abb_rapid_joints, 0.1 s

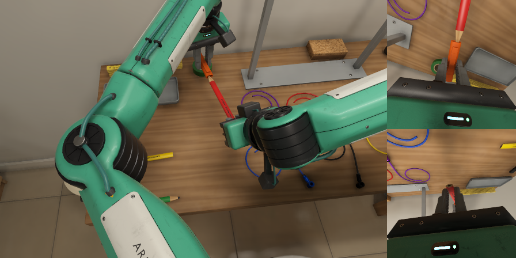R joints 102 -9 -105 93 -120 74 -82, 549 221 129, 62 16 -77, -24 97 0, 13. L joints 84 33 -76 66 81 -97 47, 741 269 123, 0 0 -100, -25 97 0, 18. Torso joints 520. Camera 264 332 617, 49 -3 -87, -10 -99 -2
T_ROB_R: MoveAbsJ [102.3,-9.3,-105.0,93.5,-120.4,73.7,-82.0], vmax, fine, tool0;
T_ROB_R: g_MoveTo 12.9;
T_ROB_L: MoveAbsJ [84.2,32.6,-76.3,66.4,81.1,-97.4,46.9], vmax, fine, tool0;
T_ROB_L: g_MoveTo 18.2;
Set_torso [519.6];

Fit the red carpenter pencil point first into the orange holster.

T_ROB_R: MoveAbsJ [102.0,-9.5,-105.2,91.2,-120.2,72.6,-83.8], vmax, fine, tool0;
T_ROB_R: g_MoveTo 0.1;
T_ROB_L: g_MoveTo 0.0;
